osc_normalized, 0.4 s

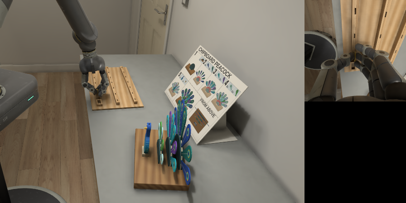R 254 457 52, 16 9 -98, 87 46 19, 0, tips 0 -15 177, 30 8 178, 0 9 179, -30 7 178. Base. Camera 672 -567 694, -12 84 -53, 97 21 11

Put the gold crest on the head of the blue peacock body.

[0.072, -0.074, 0.227, 0.000, 0.000, 0.000, 1.00, 0.000, 0.051, -0.030, 0.000, -0.014, -0.013, 0.000, -0.019, -0.015, 0.000, -0.022, -0.013, 0.000, 0.000, 0.000]
